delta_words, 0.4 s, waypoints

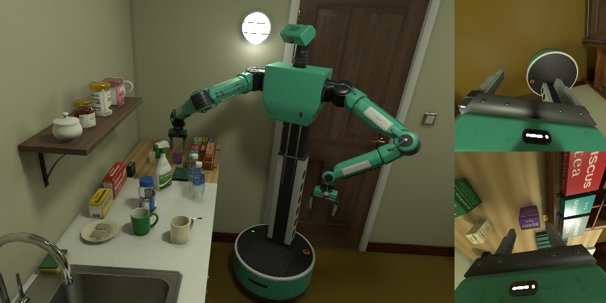R -265 802 1818, -1 98 -18, 100 0 -4, 65. L 553 923 1395, 0 100 0, -88 0 48, 110. Base. Camera 1804, 2 41 91, 100 -6 0

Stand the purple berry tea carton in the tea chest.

R left 1 down 27 cw 1 L right 0 B500500500
